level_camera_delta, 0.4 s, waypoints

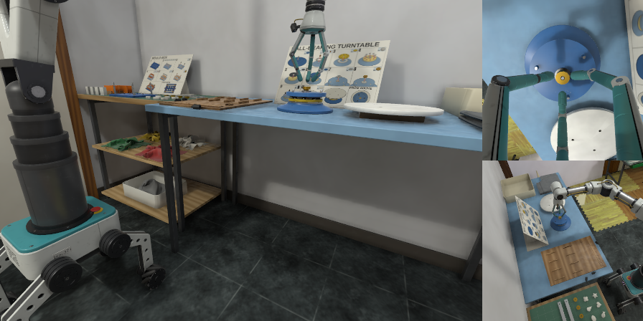R 234 -14 861, 0 100 0, 99 0 15, 34, tips 0 -23 199, 20 11 199, -21 12 199. Base. Camera 879, 1 33 94, 100 -2 0

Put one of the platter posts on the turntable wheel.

R498499501500500500499t500501500i499500500m502500500 B500500500
